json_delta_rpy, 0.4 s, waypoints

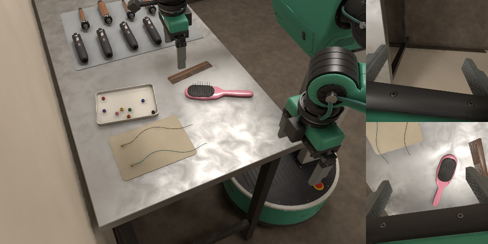R 533 54 250, 0 0 -100, 0 -100 0, 110. L 395 456 244, 0 0 -100, 0 100 0, 110. Base. Camera 716 741 789, -18 -62 -76, -95 31 -3

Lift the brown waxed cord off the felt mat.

{"right": {"position": {"x": 0.3, "y": -0.4, "z": -0.2}, "rotation": {"roll": 0.0, "pitch": 0.1, "yaw": 0.0}}, "left": {"position": {"x": 32.9, "y": -27.0, "z": -41.0}, "rotation": {"roll": -21.3, "pitch": 4.8, "yaw": 7.0}}}
